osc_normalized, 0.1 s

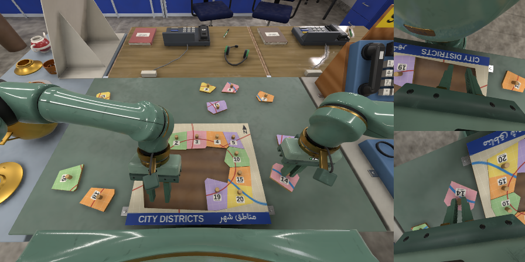R 298 -261 74, -17 1 -99, 9 100 0, 11. L 234 96 73, -51 2 -86, 6 100 -1, 29. Base. Head 0 57. Camera 161 0 499, 54 0 -84, 0 -100 0

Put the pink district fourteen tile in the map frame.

[0.030, 0.176, -0.002, -0.002, 0.000, 0.104, 1.00, -0.003, 0.158, -0.002, 0.006, 0.014, -0.203, 0.47, 0.000, 0.000, 0.000, 0.000, 0.000]
